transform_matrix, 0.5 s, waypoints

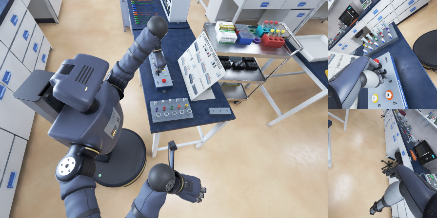R 481 -202 1035, 0 0 -100, 100 0 0, 96, tips 15 -12 123, 21 106 124, 4 106 125, -13 107 122, -28 104 102. L 241 500 881, 1 0 -100, -56 83 0, 0, tips 17 -60 116, 24 -48 123, 5 -41 120, -10 -43 56, -22 -42 51. Base. Camera 349 -263 1663, -1 51 -86, 98 17 9
right matrix: 0.001 1.000 0.003 0.481 1.000 -0.001 0.002 -0.202 0.002 0.003 -1.000 1.035; gripper: 0.096; thumb: 0.015 -0.012 0.123; index: 0.021 0.106 0.124; middle: 0.004 0.106 0.125; ring: -0.013 0.107 0.122; little: -0.028 0.104 0.102
left matrix: -0.830 -0.558 0.011 0.241 -0.558 0.830 0.003 0.500 -0.011 -0.003 -1.000 0.881; gripper: 0.000; thumb: 0.017 -0.060 0.116; index: 0.024 -0.048 0.123; middle: 0.005 -0.041 0.120; ring: -0.010 -0.043 0.056; little: -0.022 -0.042 0.051
base: 0.000 0.000 0.000

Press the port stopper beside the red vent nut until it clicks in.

right matrix: 0.001 1.000 0.000 0.484 1.000 -0.001 -0.001 -0.200 -0.001 0.000 -1.000 1.034
left matrix: -0.829 -0.559 0.003 0.250 -0.559 0.829 0.002 0.493 -0.004 0.001 -1.000 0.908; thumb: 0.016 -0.064 0.114; index: 0.022 -0.043 0.122; middle: 0.004 -0.041 0.119; ring: -0.010 -0.044 0.054; little: -0.022 -0.043 0.049
base: 0.000 0.000 -0.002
